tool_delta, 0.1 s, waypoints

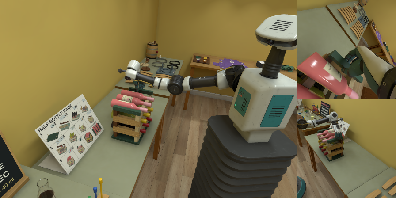R -32 638 1293, 17 98 -11, 15 9 98, 19, tips 14 29 125, 21 63 126, 4 62 125, -13 60 122, -27 59 109. Base. Camera 902, 4 48 87, 100 -7 0

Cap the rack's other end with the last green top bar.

R501500504499500500486t501527491i500483494m500494497r501496498 B500500500
